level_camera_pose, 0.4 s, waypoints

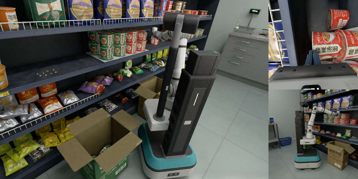R 152 279 1630, -62 -6 78, -3 100 5, 4. Base. Camera 1330, 4 52 85, 100 -8 0
R538570658438494578497600505004 B500500500

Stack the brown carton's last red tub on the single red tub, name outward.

R536570655448495586498600505000
